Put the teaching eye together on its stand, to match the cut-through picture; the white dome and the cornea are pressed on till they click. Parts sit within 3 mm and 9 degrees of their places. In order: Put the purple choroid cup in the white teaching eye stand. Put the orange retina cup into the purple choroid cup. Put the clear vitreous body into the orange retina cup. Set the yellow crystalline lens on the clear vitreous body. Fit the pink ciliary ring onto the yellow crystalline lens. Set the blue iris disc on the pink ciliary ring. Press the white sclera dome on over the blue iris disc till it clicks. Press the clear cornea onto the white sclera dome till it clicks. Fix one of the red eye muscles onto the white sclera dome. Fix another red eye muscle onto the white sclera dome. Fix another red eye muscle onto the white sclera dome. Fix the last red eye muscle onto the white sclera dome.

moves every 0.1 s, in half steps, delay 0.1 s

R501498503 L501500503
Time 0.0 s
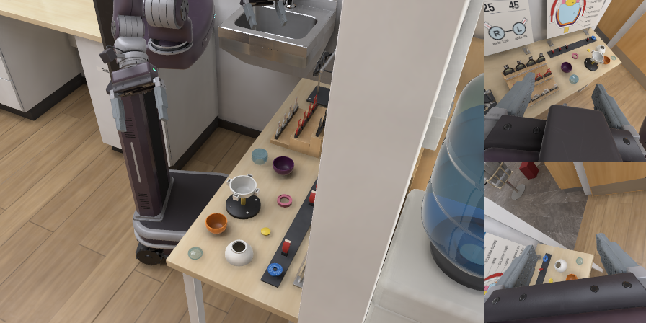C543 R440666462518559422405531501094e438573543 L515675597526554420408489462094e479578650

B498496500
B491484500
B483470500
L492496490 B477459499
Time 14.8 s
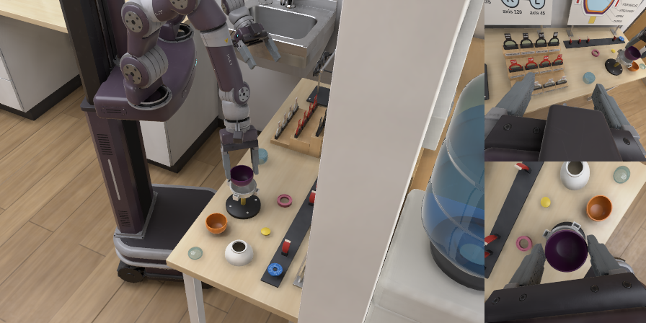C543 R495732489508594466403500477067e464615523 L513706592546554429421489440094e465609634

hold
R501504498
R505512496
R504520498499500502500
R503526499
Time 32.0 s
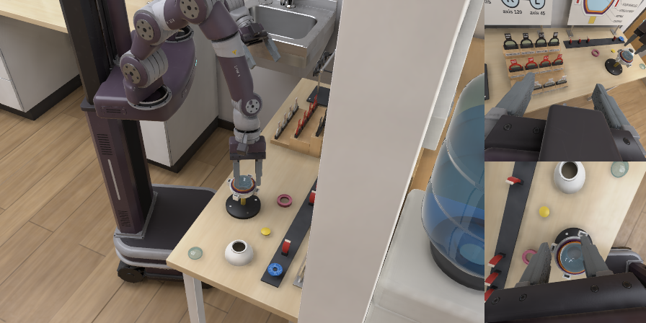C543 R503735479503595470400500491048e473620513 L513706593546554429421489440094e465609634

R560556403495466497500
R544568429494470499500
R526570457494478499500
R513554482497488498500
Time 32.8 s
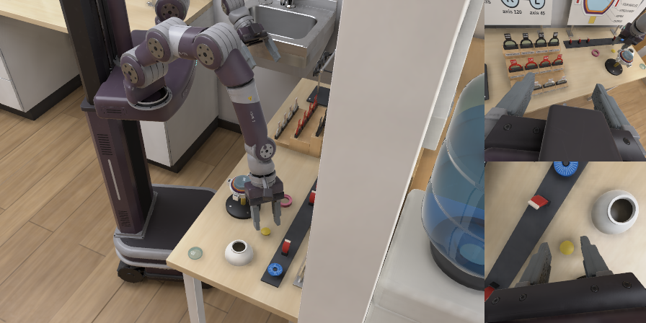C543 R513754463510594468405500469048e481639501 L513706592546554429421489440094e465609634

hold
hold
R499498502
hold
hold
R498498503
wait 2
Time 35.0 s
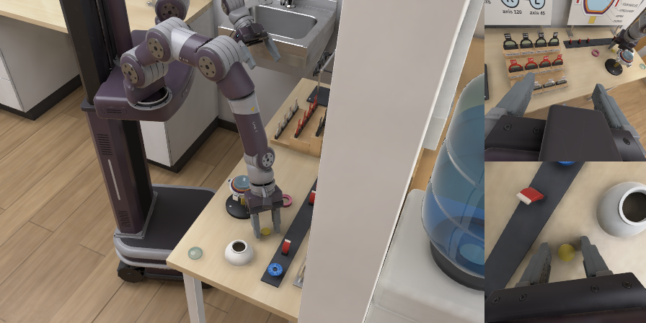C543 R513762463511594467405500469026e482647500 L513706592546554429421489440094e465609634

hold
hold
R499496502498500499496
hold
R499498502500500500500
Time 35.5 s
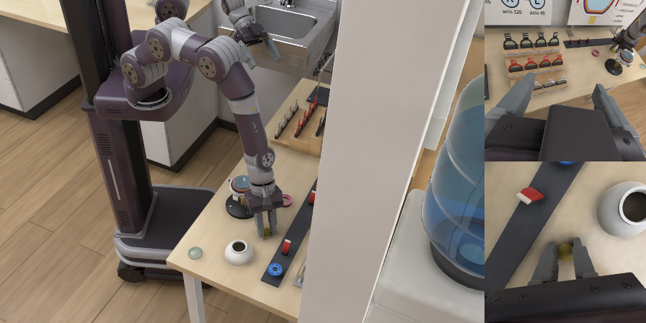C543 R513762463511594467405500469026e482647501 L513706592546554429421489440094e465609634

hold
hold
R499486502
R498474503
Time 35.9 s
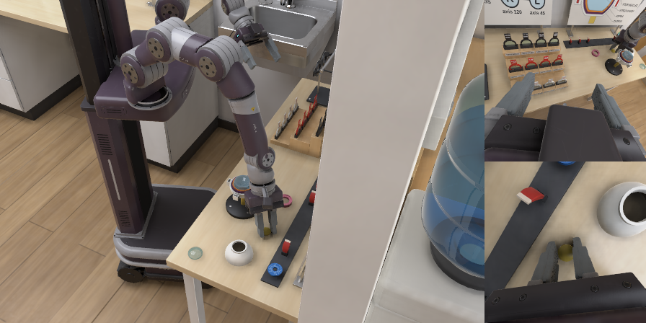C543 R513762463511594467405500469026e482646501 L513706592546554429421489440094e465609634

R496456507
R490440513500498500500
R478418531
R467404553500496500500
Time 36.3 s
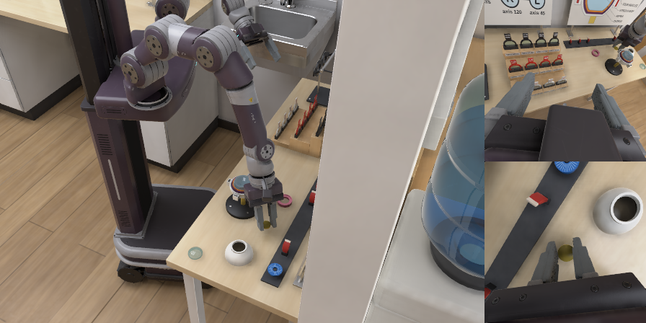C543 R512752464512594467405501468026e478635504 L513706592546554429421489440094e465609634

R456402571501494503500
R448412583501492503500
R447430585502492501500
R450452577502492501500
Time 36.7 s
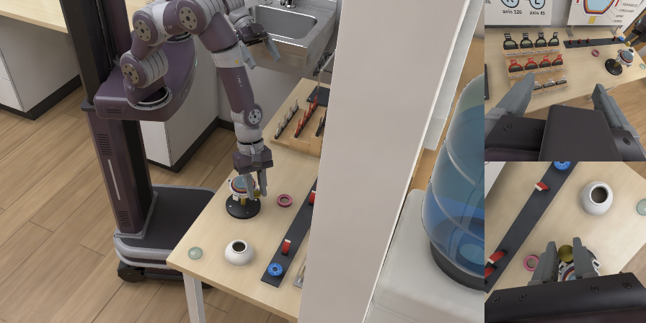C543 R503733479514593467407500463026e466617517 L513706592546554429421489440094e465609634

R465482553503494502500
R479506530e495496511
R491516511e508508498
R498514503e507510497
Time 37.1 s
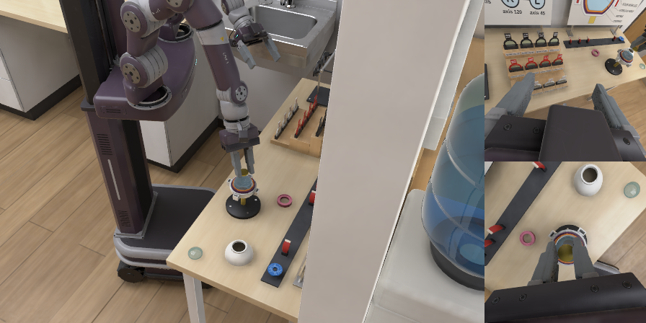C543 R497730488514594468408500460026e463614521 L513706593546554429421489440094e465609634

R499508502e505506496
hold
hold
hold
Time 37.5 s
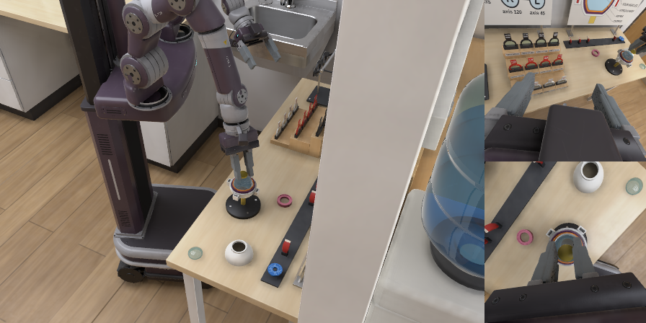C543 R497732488514594469408500460026e464615521 L513706592546554429421489440094e464609634

R498508499
R499518497
R498518499
R498512499500500500500
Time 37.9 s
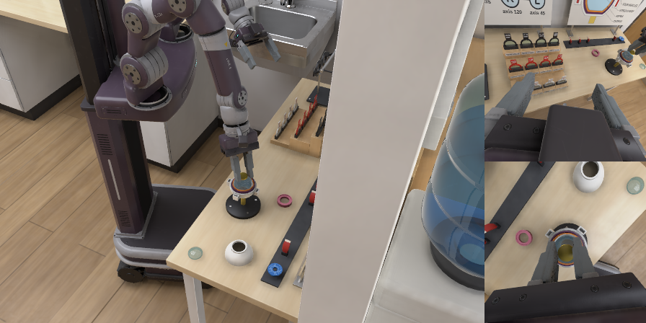C543 R497734488514594469408500460026e464617520 L513706592546554429421489440094e464609634

R499510502
R499510502
hold
R497500501500500500511
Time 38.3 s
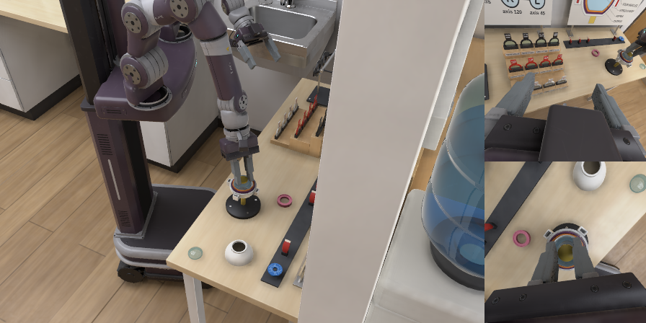C543 R497737488514594469408500460026e465619520 L513706592546554429421489440094e464609634

hold
hold
hold
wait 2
R499490502
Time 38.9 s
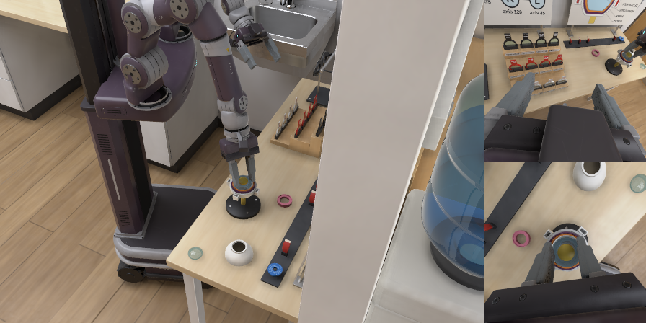C543 R497737488513594469408500460037e465619520 L513706592546554429421489440094e464609634

R499484502
R499478502
R502478501500500500529
R517476503500498500500
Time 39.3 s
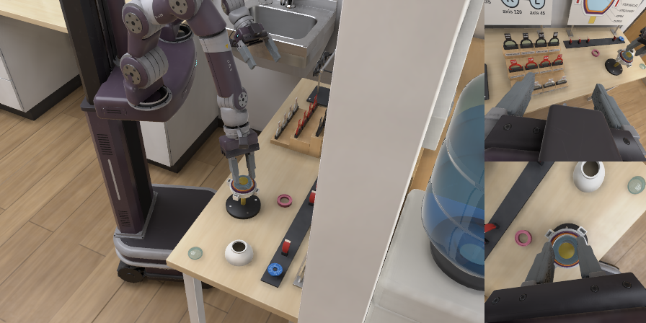C543 R497733488514594469408500460052e464616520 L513706592546554429421489440094e464609634

R536478506500496500500
R569498510500494500500
R597522515500492500500
R607550517
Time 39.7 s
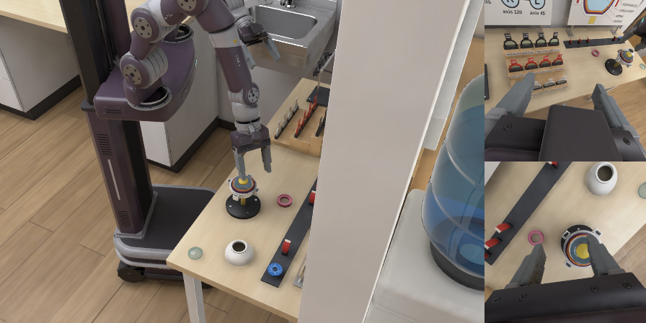C543 R510733490514594469410500457066e473617521 L513706592546554429421489440094e464609634

R602568514
R578580511498502499500
R550578507
R523560505499502497500
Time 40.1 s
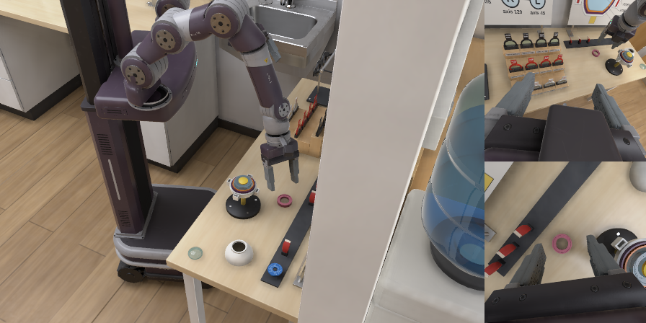C543 R527749493513594469410498457066e489633521 L513706592546554429421489440094e464609634

R506538501
R500516500
R499504502
R499498502
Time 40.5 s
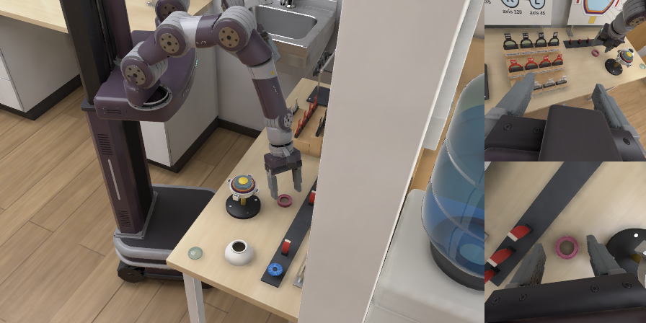C543 R528754493514594469409499458066e491638521 L513706592546554429421489440094e464609634

hold
hold
hold
R497510501
R497522501
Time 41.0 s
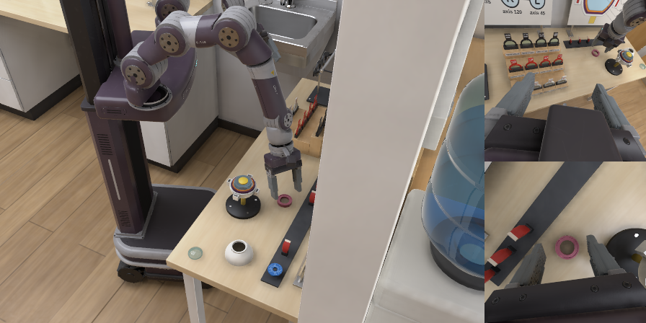C543 R528755493514594469409500458066e491639521 L513706592546554429421489440094e464609634

R499530502
R499532502
R499528502
R498518499
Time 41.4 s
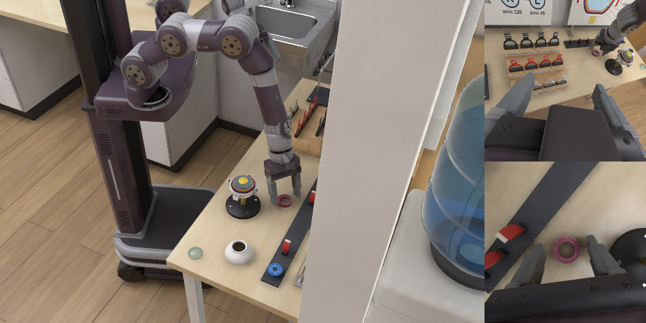C543 R528762493514594469409499458066e493645520 L513706592546554429421489440094e464609634

hold
R499500502
hold
hold
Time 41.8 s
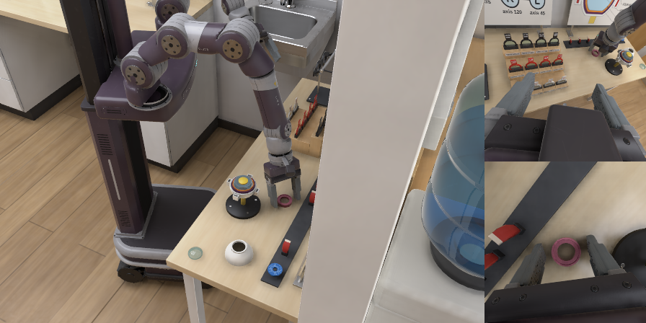C543 R528763493514594469409500458066e493646520 L513706592546554429421489440094e464609634

hold
R498498499501500498475
hold
hold
R499498502
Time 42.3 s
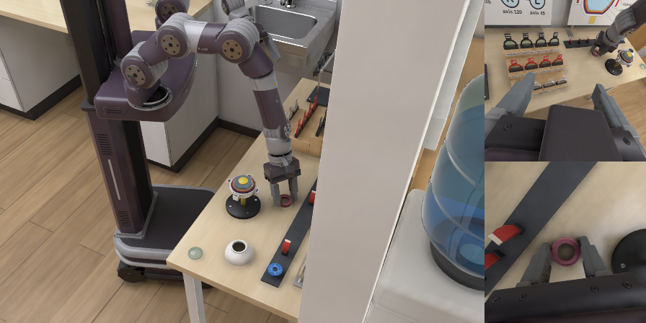C543 R528763493515594469409500458044e492646520 L513706592546554429421489440094e464609634

hold
R499498502500500500496
hold
R497498501
hold
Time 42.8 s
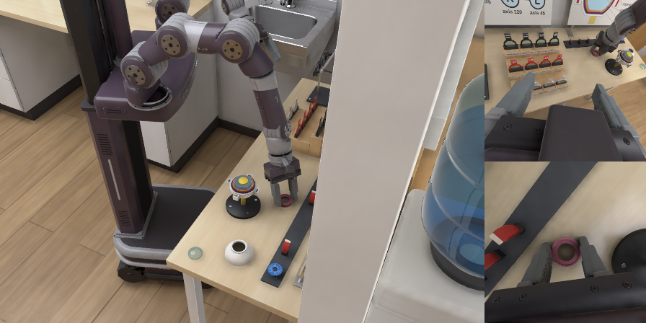C543 R528763493515594469409500458044e492646520 L513706592546554429421489440094e464609634

R497492501
R499480502
R497470501
R494466501501502503500
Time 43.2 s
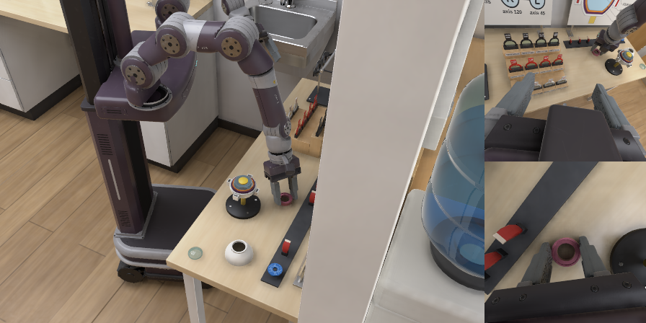C543 R528760493515594469409500458044e492643520 L513706592546554429421489440094e464609634

R491462499502502508500
R489462498506504513500
R479454496509506520500
R467442496513508525500
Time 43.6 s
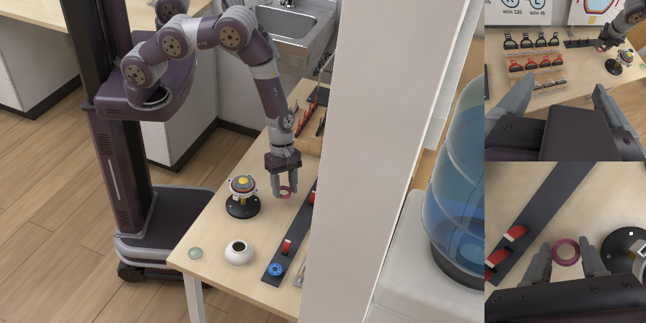C543 R526751492506596472409494460044e491635519 L513706592546554429421489440094e464609634

R447426498514510523500
R427412497511514516500
R413410493502516501500
R409420488490516486500
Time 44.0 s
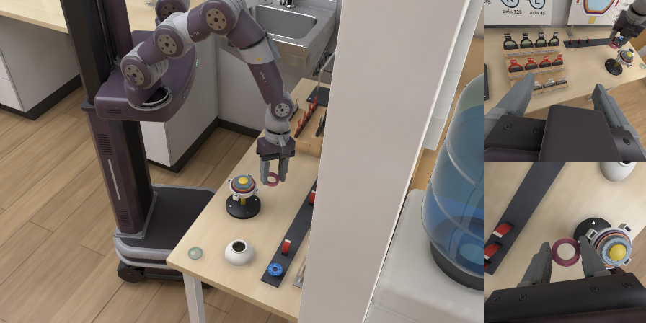C543 R512735491495597478406488467044e480621519 L513706592546554429421489440094e464609634

R416440488483514478500
R431464493482510480500
R452488498488508485500
R471510498494506491500
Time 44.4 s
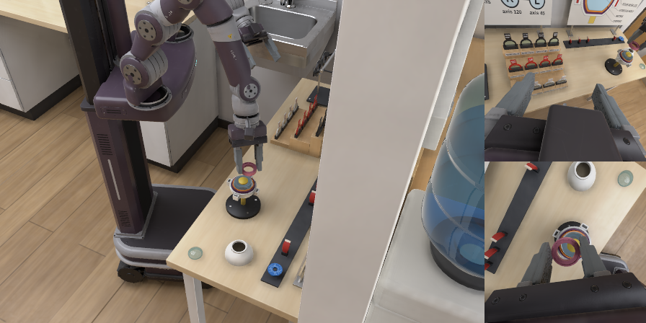C543 R498727489507594468403499475044e466611522 L513706592546554429421489440094e464609634

R484520499
R492522502
R496514502
hold
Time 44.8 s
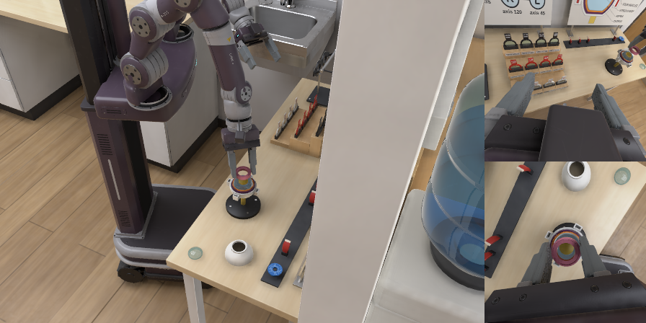C543 R496731489508594467403500477044e467614521 L513706592546554429421489440094e464609634

hold
R499498502
hold
R500504500
R498510499
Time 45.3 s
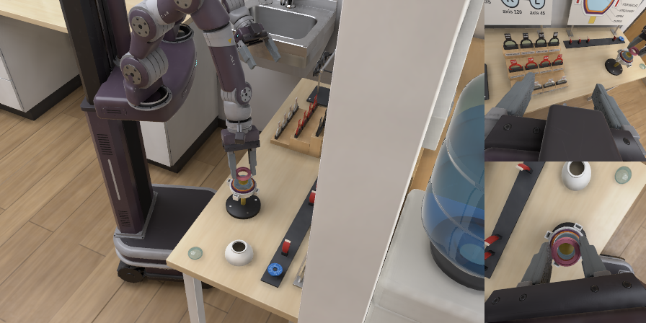C543 R497731489508594467403500477044e467614521 L513706592546554429421489440094e464609634

R498516499
R500520500
R499520502
R499514502
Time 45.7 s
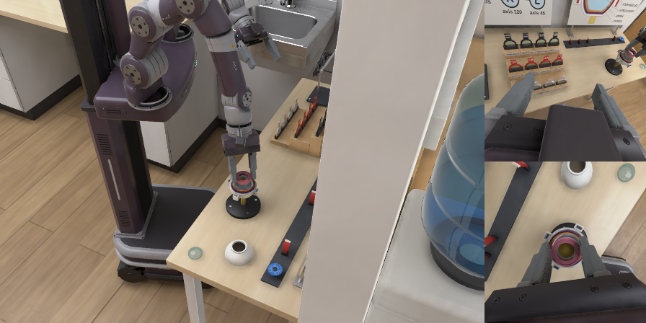C543 R497735488508594467403500477044e468617520 L513706592546554429421489440094e464609634

R499506502
hold
R497498501500500500511
hold
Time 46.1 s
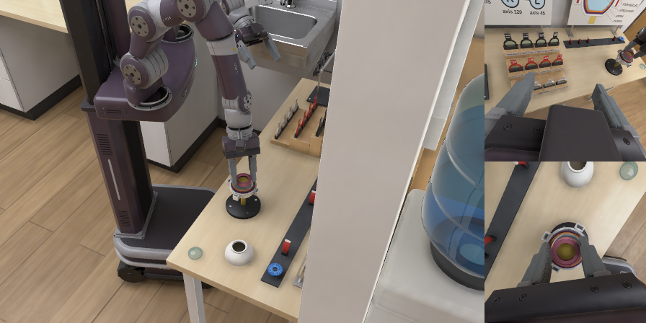C543 R497737488508594467403500477044e469619520 L513706592546554429421489440094e464609634

hold
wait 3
R499492502
R500484500
R499480497
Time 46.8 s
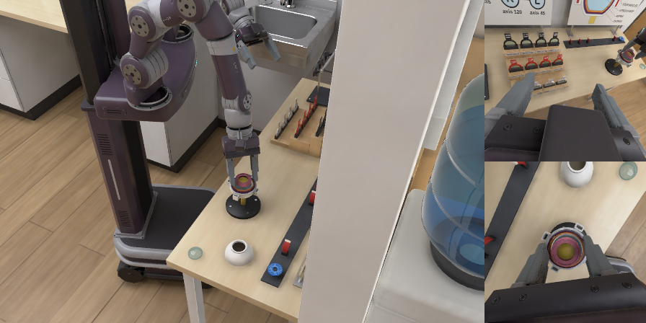C543 R497736488508594467403500477055e469618520 L513706592546554429421489440094e464609634

R501478491500502500500
R507480474500506500500
R515484448500510500503
R523492420500514500500
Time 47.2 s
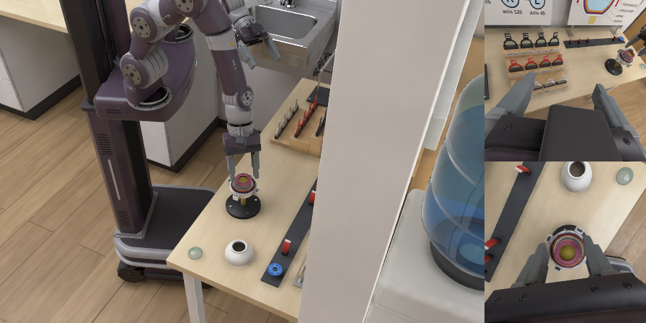C543 R498732484507594467402500479057e469615517 L513706593546554429421489440094e464609634

R530496401498516499500
R533502389496516500500
R535506386496514500500
R537512384496512500500
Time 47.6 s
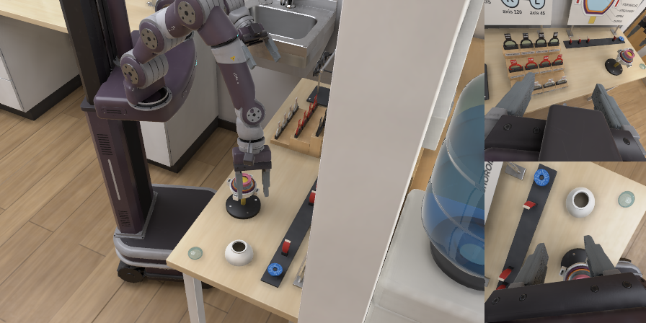C543 R505732464503594466400500490058e473622505 L513706592546554429421489440094e464609634

R538516382496512500500
R537526384494510499500
R532536391494510499500
R524548411
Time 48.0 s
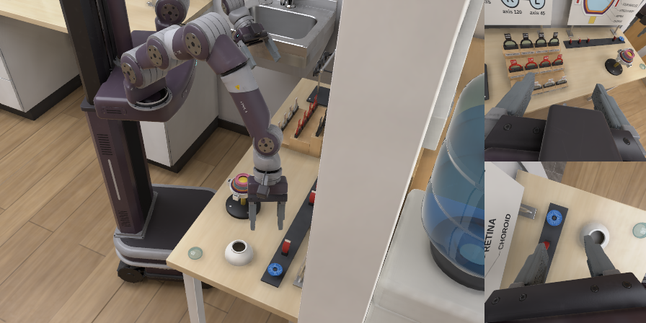C543 R513737440500593464400499498058e477638493 L513706592546554429421489440094e464609634

R518554436497504498500
R509548466
R505536489496502500500
R500518500
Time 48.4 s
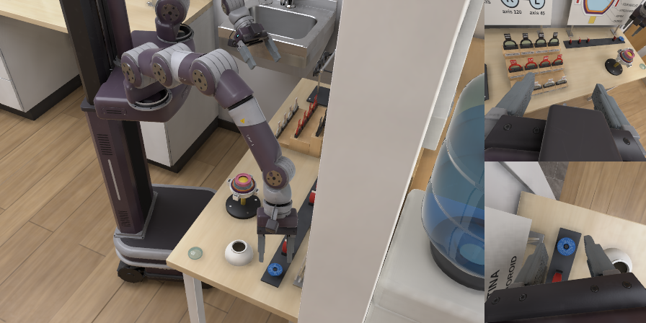C543 R517748428499593464400500501058e480651487 L513706592546554429421489440094e464609634

hold
R499498502
hold
R499500502
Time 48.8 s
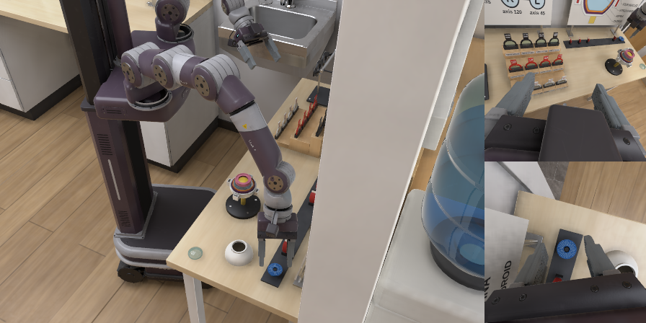C543 R517750428499593462400500502058e480651487 L513706592546554429421489440094e464609634

R501508503
R502520501501498498500
R502530501
R499532502
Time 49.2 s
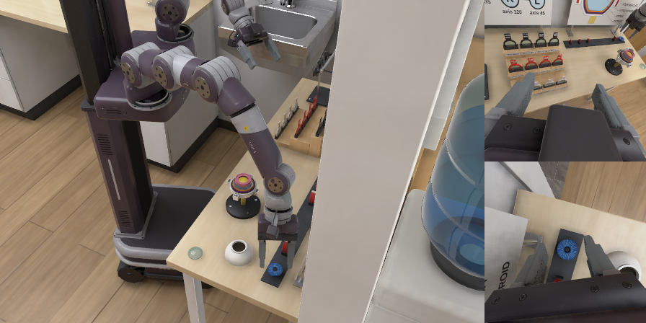C543 R517753428500593463400500501058e481655487 L513706592546554429421489440094e464609634

R499526502498500499500
R498516503
R498506503
hold
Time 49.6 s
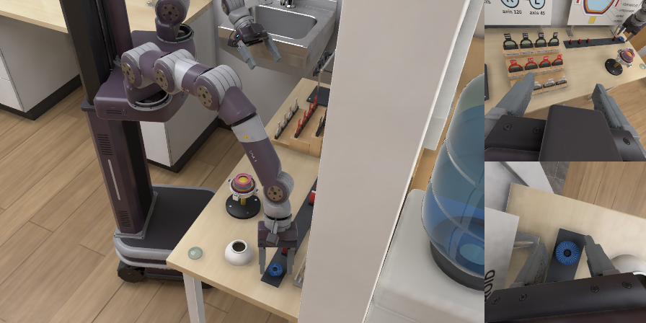C543 R517758428500593463400501501058e481658486 L513706592546554429421489440094e464609634

hold
R499498502500500500476
hold
hold
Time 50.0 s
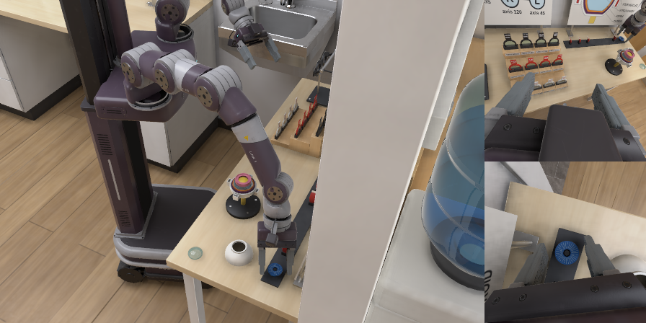C543 R517758428500593463400500501037e482658486 L513706592546554429421489440094e464609634

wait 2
R499498502500500500497
hold
R499496502500500500497
R499496502500500500497
R497496501498500499497
R497498501498500499497
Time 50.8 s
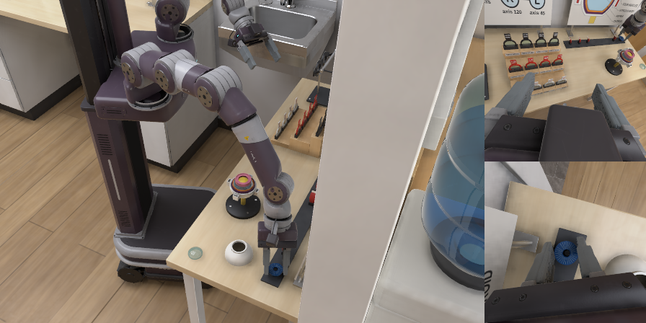C543 R517758428500593462400500501037e482658486 L513706592546554429421489440094e464609634

R499498502500500500497
R499498502500500500497
R499494502500500500497
R499482502500500500497
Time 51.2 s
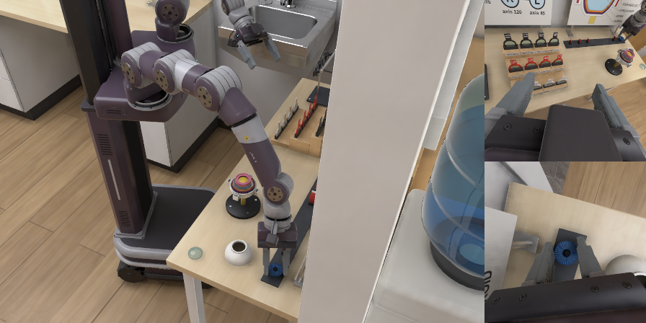C543 R517758428500593462400500501037e481658486 L513706592546554429421489440094e464609634

R497468505500500500497
R492448521500498500497
R486432541500498500497
R477424568500496500497
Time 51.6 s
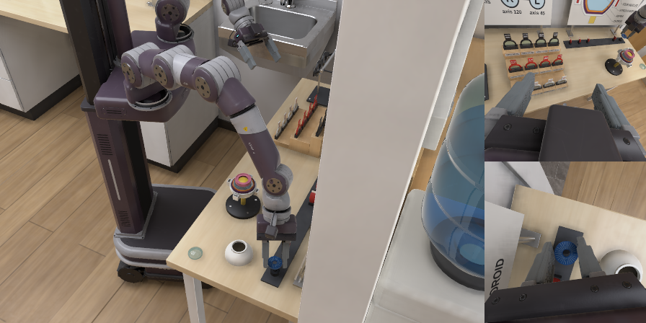C543 R516749432501593462400501500037e480648489 L513706592546554429421489440094e464609634

R467424595500492500497
R460430614502490501497
R458438622502488501497
R457448626502486501497
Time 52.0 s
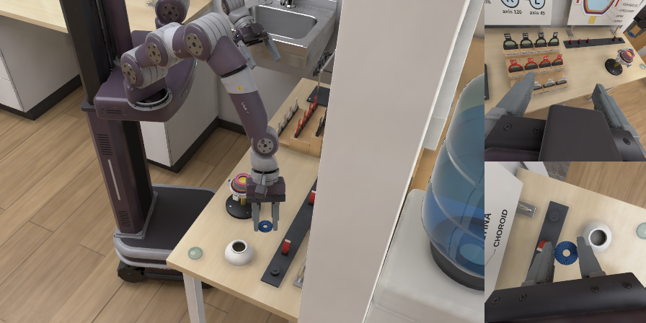C543 R509735453504592462400501493037e474626502 L513706592546554429421489440094e464609634

R456454628502486501497
R455462630503484502497e468438574
R457472624503484502497e470450571
R465490598502486501497e480468551
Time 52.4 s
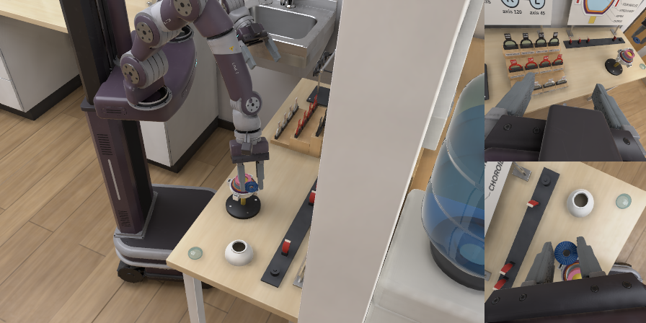C543 R500726479508592463402501482037e467613518 L513706592546554429421489440094e465609634

R474506569502488501500
R485516535
R493520515
R498512503
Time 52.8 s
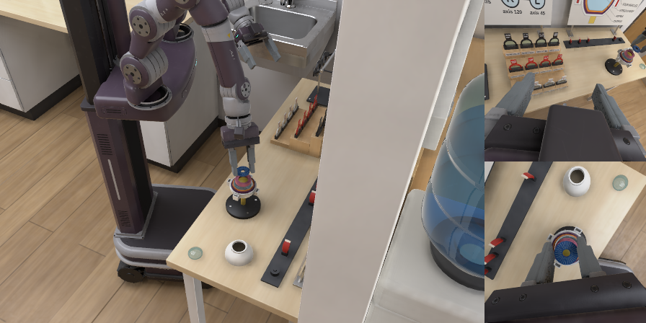C543 R496729488509593464403500477037e466612522 L513706592546554429421489440094e465609634

hold
hold
hold
R500510500
R500518500
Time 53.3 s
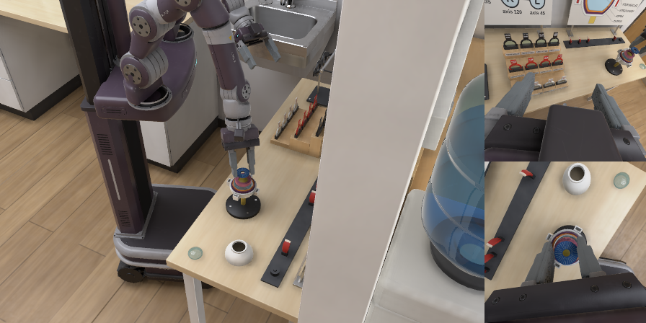C543 R496730488509593464403501477037e467613521 L513706592546554429421489440094e465609634

R499516502
R499508502500500500500
R499508502
R497510501
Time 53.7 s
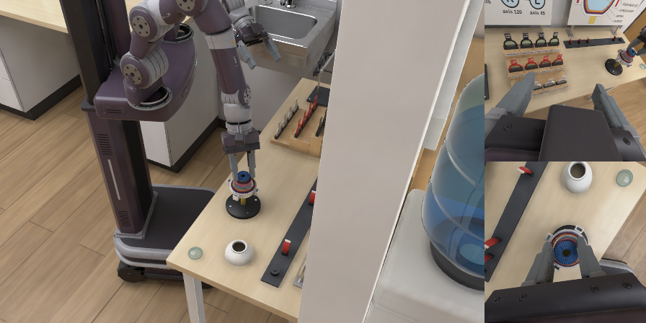C543 R497733488509593464403500477037e469616521 L513706592546554429421489440094e465609634

hold
R499500502500500500511
R499498502
hold
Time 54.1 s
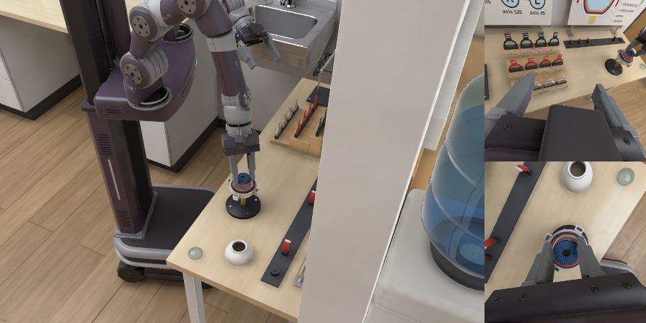C543 R497734488509593464403500477048e469617520 L513706592546554429421489440094e465609634

hold
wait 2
R497492501
R498484499
R497478489500504500500
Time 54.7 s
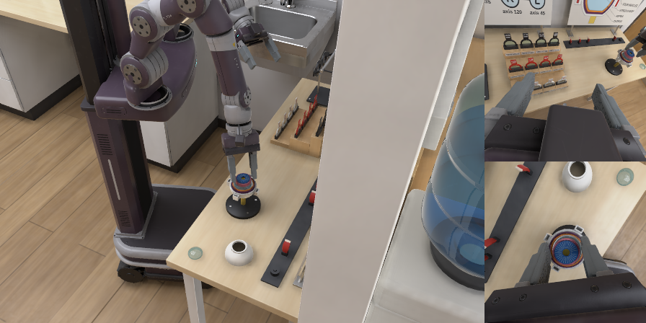C543 R497733488509593464403500477048e468615521 L513706592546554429421489440094e465609634

R495478474500508500518
R493484444500516500500
R493490413500522500500
R489500392502524501500
